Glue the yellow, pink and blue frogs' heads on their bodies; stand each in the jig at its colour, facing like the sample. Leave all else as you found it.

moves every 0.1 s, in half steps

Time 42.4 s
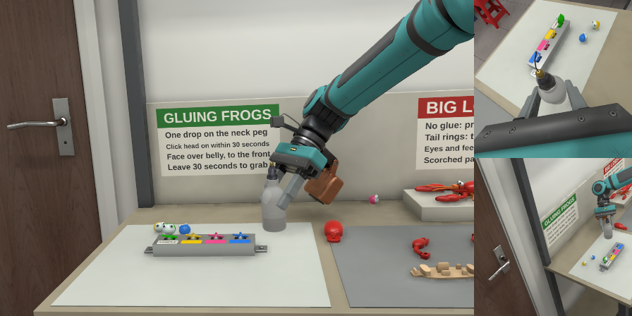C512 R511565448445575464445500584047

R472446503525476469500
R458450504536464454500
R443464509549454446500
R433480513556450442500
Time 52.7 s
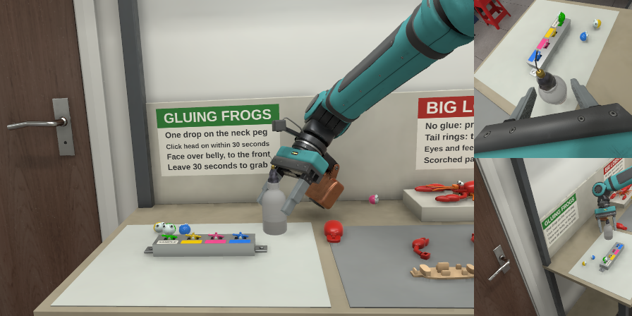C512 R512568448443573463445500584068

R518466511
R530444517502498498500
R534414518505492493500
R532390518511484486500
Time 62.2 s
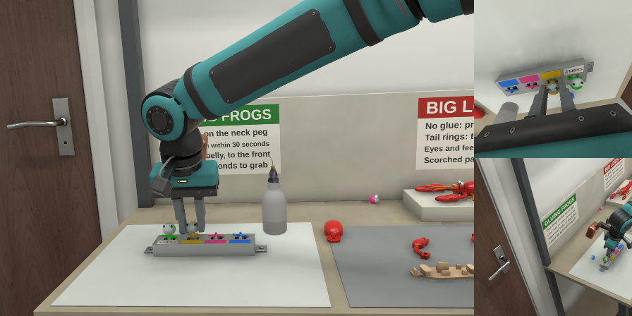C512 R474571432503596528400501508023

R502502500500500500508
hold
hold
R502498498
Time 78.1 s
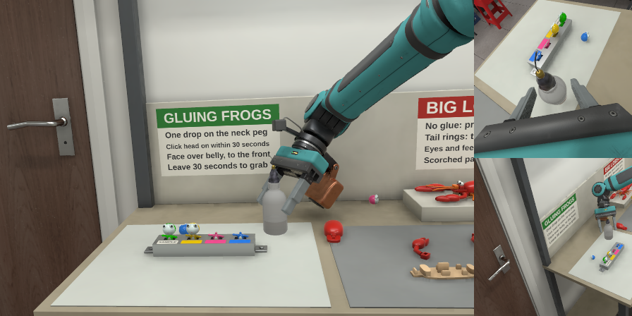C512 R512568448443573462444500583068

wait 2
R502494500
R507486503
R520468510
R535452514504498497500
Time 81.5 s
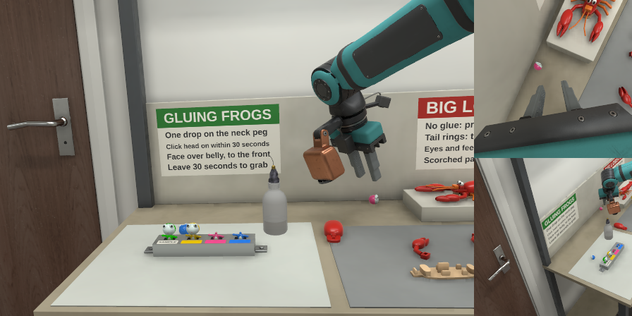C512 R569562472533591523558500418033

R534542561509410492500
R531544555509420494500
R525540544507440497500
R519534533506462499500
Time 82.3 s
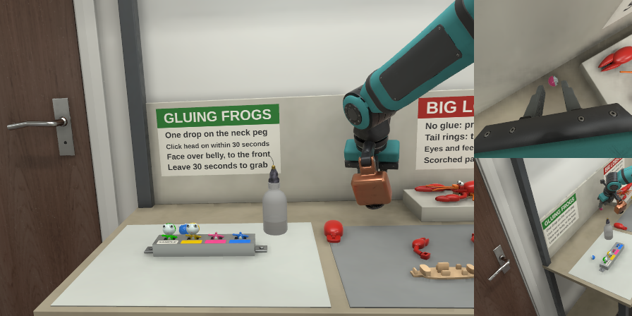C512 R575572484519588543592500460033

R500498498
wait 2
R502500500
R502506502
R506518509
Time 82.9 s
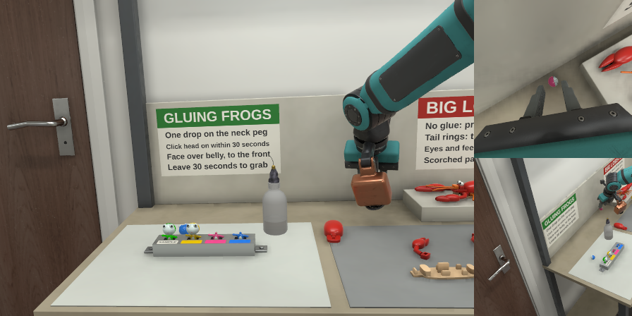C512 R575573484519588543591500460033

R509528513
R509536517
R509534517
R507526513
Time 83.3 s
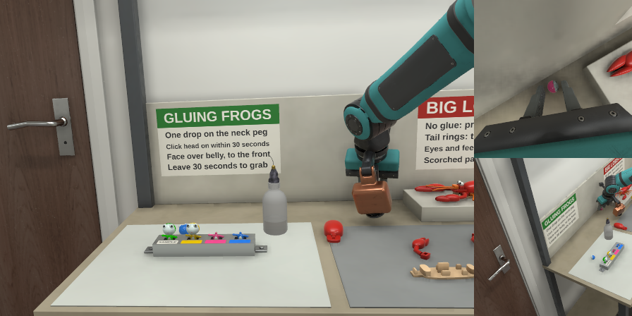C512 R576578487519588543591500460033

R505516507
hold
hold
hold
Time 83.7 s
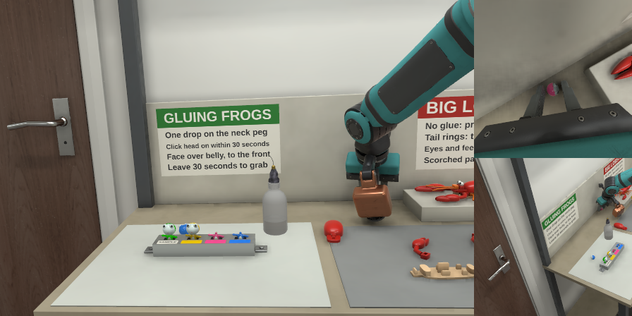C512 R577580488519588543591500460033

R500498500500500500483
hold
hold
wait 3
R500492498500500500504
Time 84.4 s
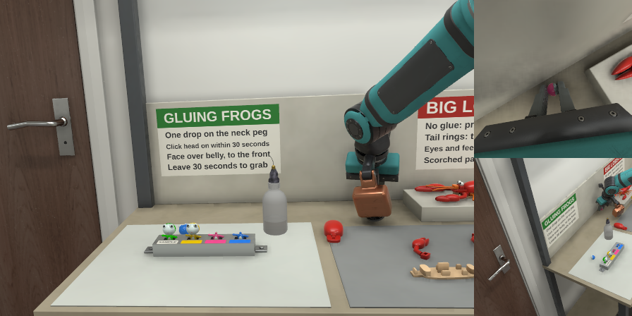C512 R577580488519588543591500460021

R497484494
R486464482500506500500
R471444465500512500500
R448428439498524500500
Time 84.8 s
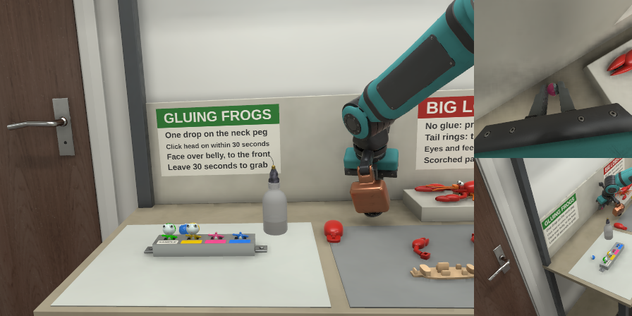C512 R575576486520588542590500457021

R429420416498532500500
R414418400496538501500
R408418391496542503500
R403424388496544503500
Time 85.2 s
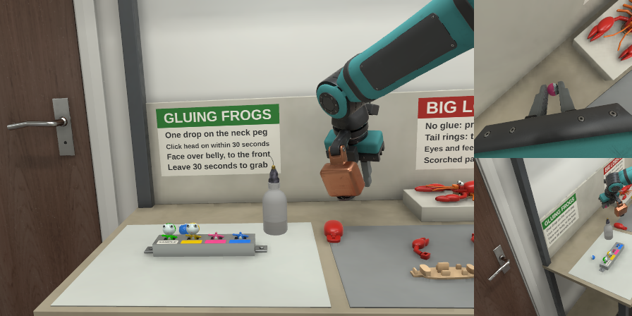C512 R565565474526589538583499443021

R399428389496546503500
R391442390498550500500
R384456392498554498500
R378470393500558498500
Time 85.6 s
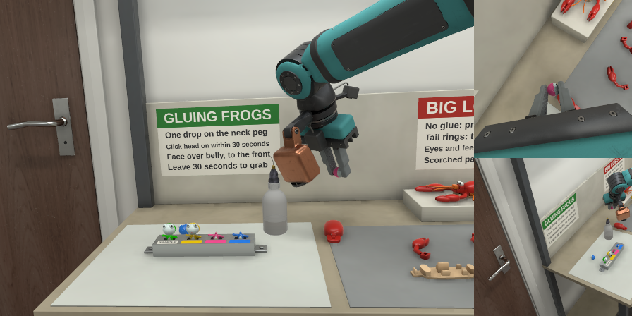C512 R546554455535589527562499422021

R374478396500558498500
R371484398500560498500
R368494405498560498500
R363512424498558498500
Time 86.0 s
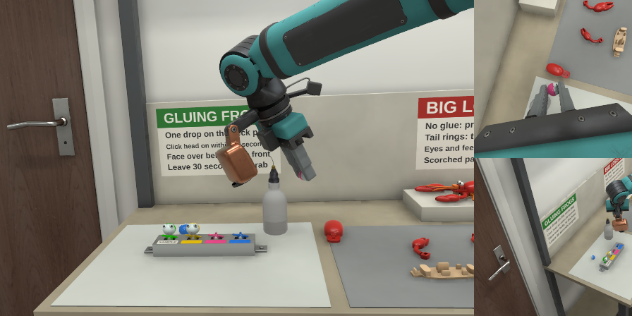C512 R526551439543589515534499406021

R357532446498556498500
R353550465498552498500
R351560476498552498500
R360566482498548498500
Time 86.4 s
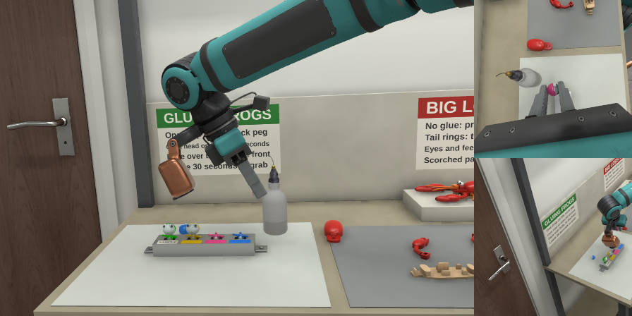C512 R506556432547588503509498400021

R375566485498542498500
R410556489498530500500
R444544492500520500500
R475526497
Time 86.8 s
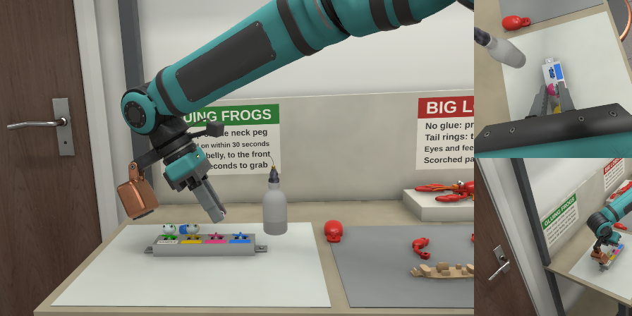C512 R486567430547588491486497401021

hold
hold
R502500500
hold
hold
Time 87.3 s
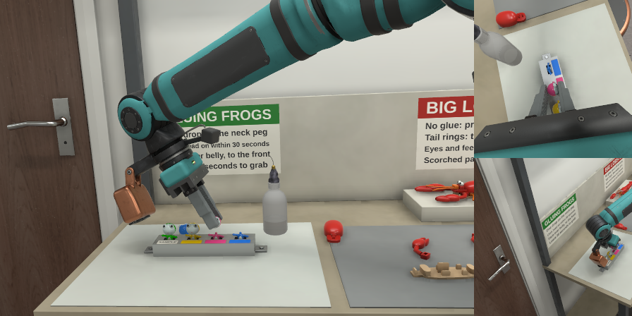C512 R485568430547588490484498401021

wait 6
R504500499
R504504499498498502500
R504508499498496502500
R504514499
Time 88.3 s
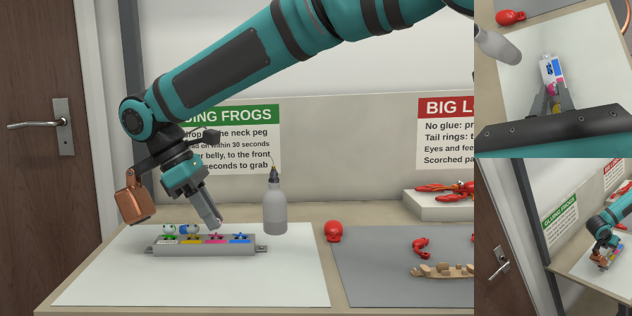C512 R485569430547588490484497401021

R504516499
R504516499
R504512499
R502508500
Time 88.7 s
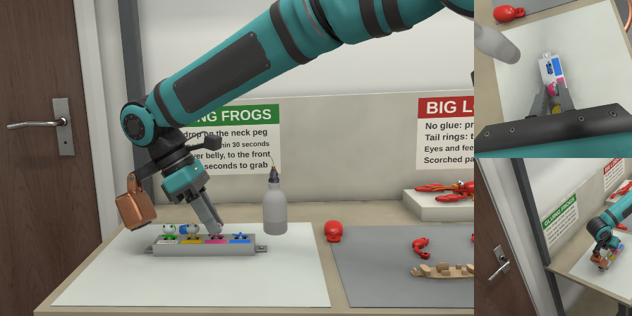C512 R485571430546588490486497401021

R502506500
R502502500
R502496498
R502490498
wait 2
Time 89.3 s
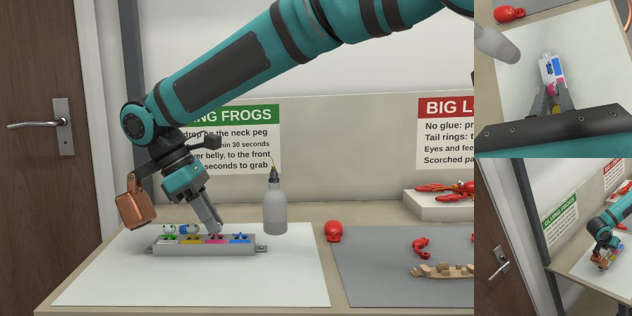C512 R485571430546588491486497401021

R502492500
hold
hold
hold
hold
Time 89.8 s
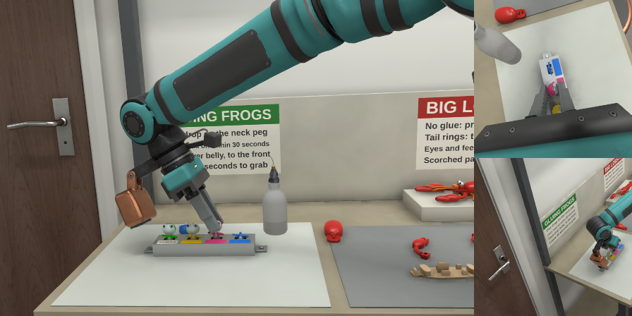C512 R485570430546588491486497401021

R502500498
R502502498
R502504498
R502504498500500500510
R502502498500500500508
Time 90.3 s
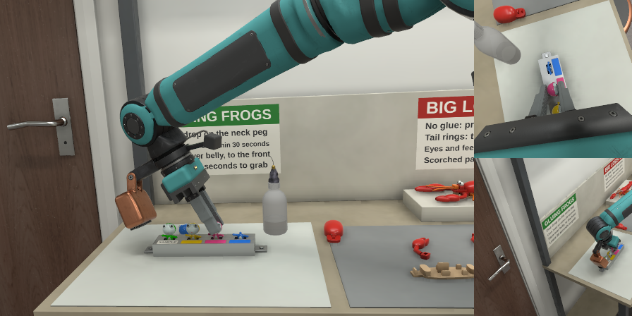C512 R485571430546588491486497401029

hold
hold
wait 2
R502492500
R502484500
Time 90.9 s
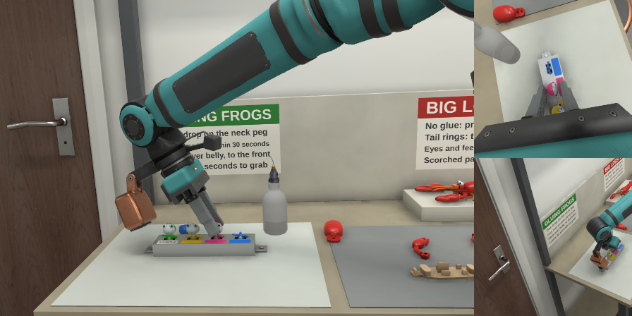C512 R485571430547588490486497401029

R504464501500506500500
R508444500500516498540
R521426502500538498540
R531418504499558496540
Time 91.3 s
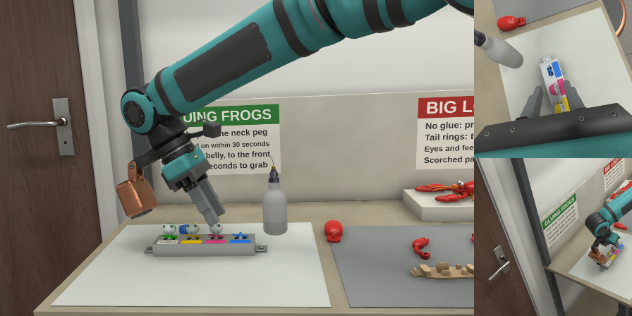C512 R486564430546588487478497402052

R542414506499576494520
R546414507498586492500
R551416509497590493500
R551416509495592493500
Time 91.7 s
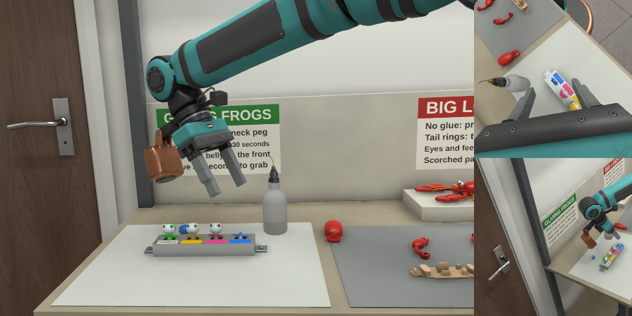C512 R493551432539586467438498421072

R553420510493592493500
R551424513493592495500
R557440520493592495500
R558456528493592497500
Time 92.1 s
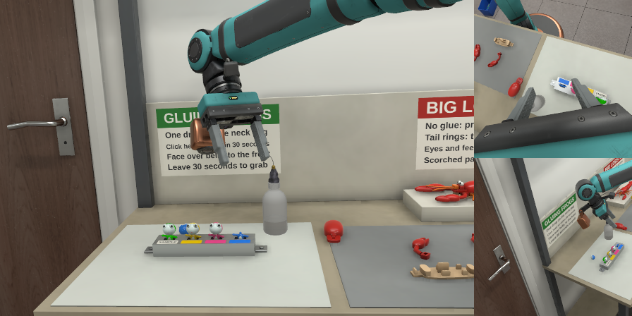C512 R501539434519584449408498462072

R562470535493592497500
R562478539493592497500
R565482541494592499500
R565486543492592500500
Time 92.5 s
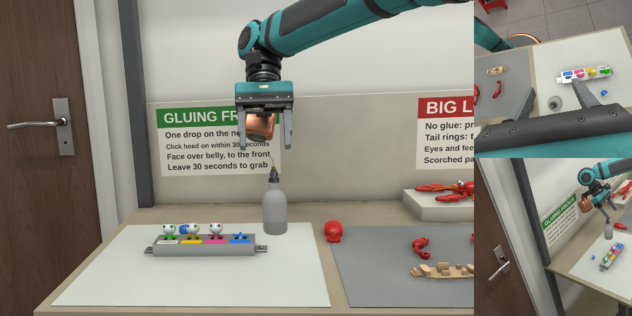C512 R509536439495582443400499506072

R563488543492590502500
R559498544493588503500
R547526542493582503500
R530558541491574506500
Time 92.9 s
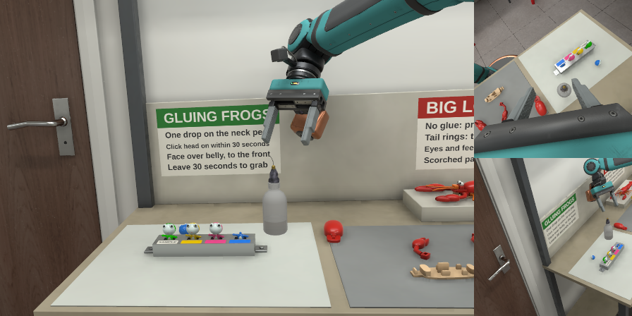C512 R520535447464579450419499558072

R511590537489564508500
R498606531490552510500
R489592518493536507500
R487568507497522505500
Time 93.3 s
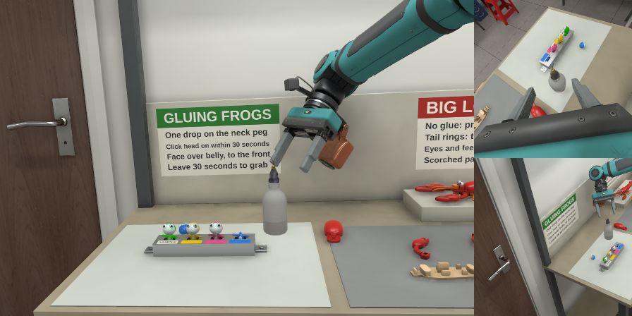C512 R521549452447574459439500579072

R490538500
R495518497
hold
hold
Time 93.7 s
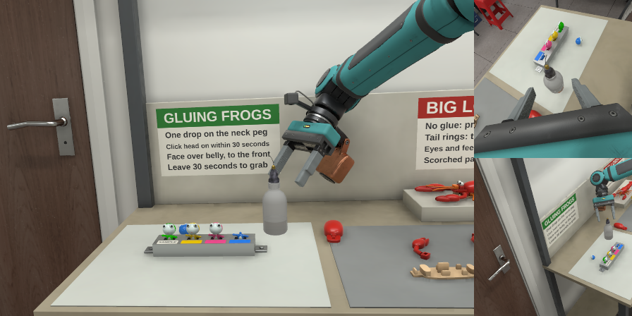C512 R519556453443573462445500583072

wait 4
R500498498
hold
R498498498
hold
R500498498
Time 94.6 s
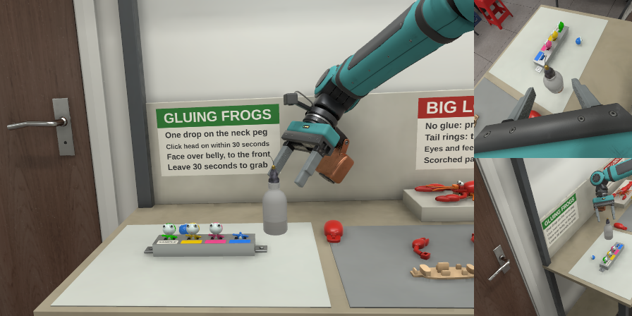C512 R519556453443573462444500583072

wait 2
R499502496
R495506495
R488518490
R481530485500500500492
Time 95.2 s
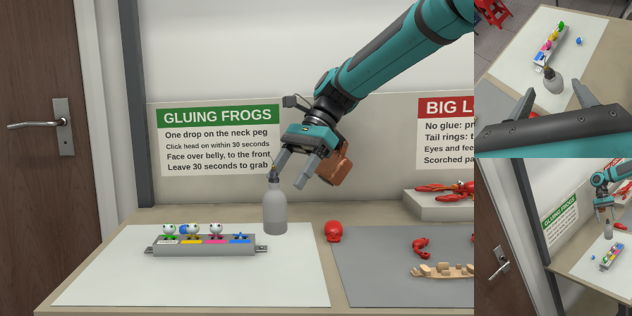C512 R518557452443573462444500583072

R476540482
R476542480
R476542480
R479538484
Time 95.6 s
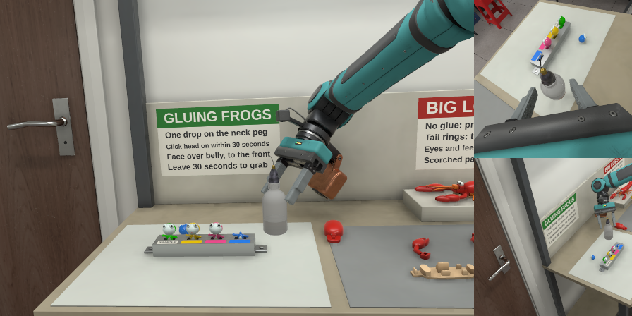C512 R514564449443573462444500583064

R483530485
R488518490
hold
hold
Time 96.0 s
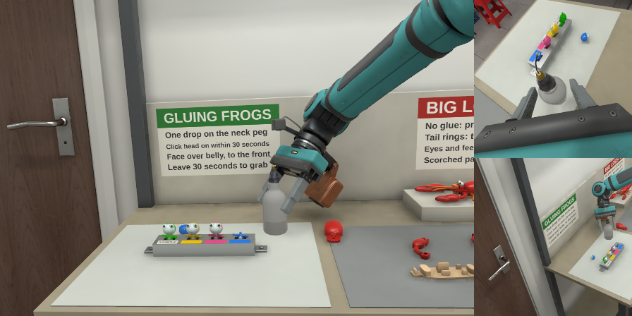C512 R512568448443573462444500583064

hold
R502498498500500500482
hold
hold
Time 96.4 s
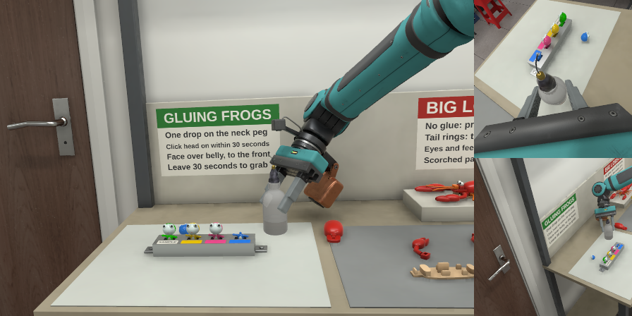C512 R512568448443573462444500583047

hold
R500498500
hold
hold
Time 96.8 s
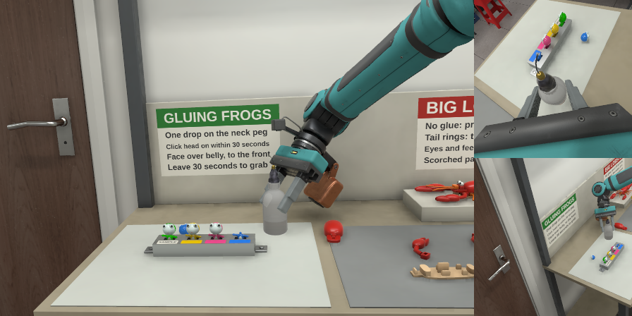C512 R512568448443573462444500583047

hold
R502492498500500500497
R502484498502500498500
R500468498505496493500
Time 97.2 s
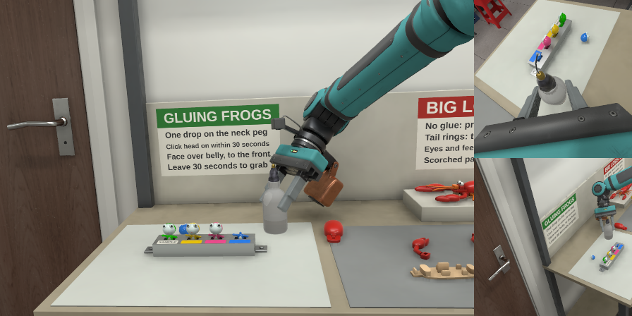C512 R512567448444574462444500583047

R496454499511488484500
R488454502525476469500
R483460505538464454500
R481474508551456446500
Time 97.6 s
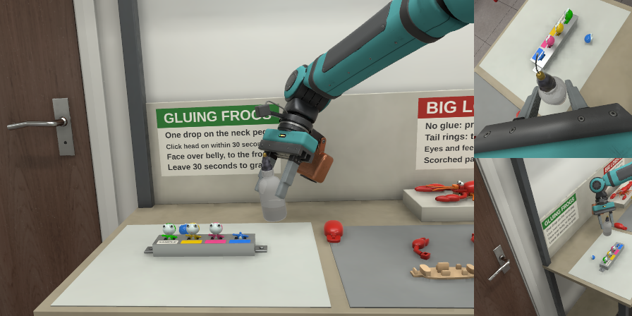C512 R511561448458584465436500577047

R480484510559452444500
R480494512565450447500
R480500514568450450500
R478506514571448456500
